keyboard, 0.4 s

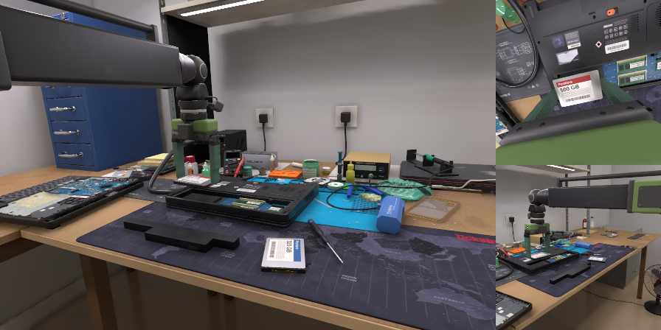R -139 188 730, -3 100 2, 88 4 -48, 99. Camera 272, -1 22 98, 100 5 0

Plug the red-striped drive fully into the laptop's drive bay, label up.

> f31 x12
